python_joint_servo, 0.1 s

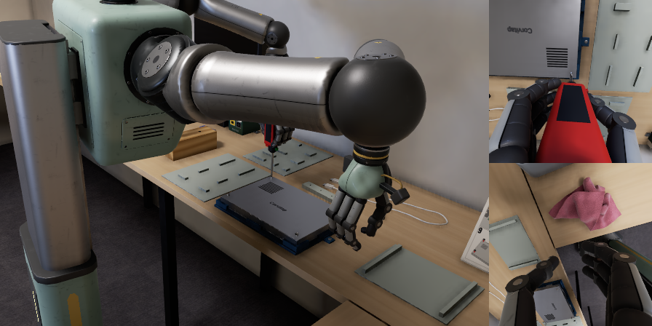R joints 139 78 -137 134 -84 6 -37, 356 -378 1032, 0 -1 -100, -100 0 0, 36, tips 0 -28 145, 23 26 146, 0 26 147, -23 26 147. L joints 99 37 -114 90 -70 8 62, 573 239 953, 0 -2 -100, -17 99 -2, 35, tips 0 28 144, 23 -23 146, 0 -25 146, -23 -22 146. Torso joints 800. Base. Camera -230 -948 1532, 46 78 -42, 87 -50 2
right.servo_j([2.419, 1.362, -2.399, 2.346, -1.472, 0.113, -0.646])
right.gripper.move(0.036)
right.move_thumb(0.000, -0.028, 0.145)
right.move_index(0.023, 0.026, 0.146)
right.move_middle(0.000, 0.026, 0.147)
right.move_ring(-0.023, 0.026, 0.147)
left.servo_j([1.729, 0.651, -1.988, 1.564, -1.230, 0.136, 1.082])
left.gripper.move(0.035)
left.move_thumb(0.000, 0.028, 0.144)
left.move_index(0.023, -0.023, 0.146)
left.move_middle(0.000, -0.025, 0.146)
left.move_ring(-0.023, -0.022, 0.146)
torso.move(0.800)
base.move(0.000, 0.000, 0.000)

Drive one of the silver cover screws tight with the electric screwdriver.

right.servo_j([2.417, 1.358, -2.399, 2.343, -1.469, 0.114, -0.646])
right.gripper.move(0.035)
right.move_middle(0.000, 0.025, 0.147)
left.servo_j([1.720, 0.648, -1.989, 1.558, -1.225, 0.130, 1.080])
left.gripper.move(0.020)
left.move_thumb(0.000, -0.010, 0.125)
left.move_index(0.023, -0.002, 0.139)
left.move_middle(0.000, -0.001, 0.137)
left.move_ring(-0.023, -0.002, 0.138)
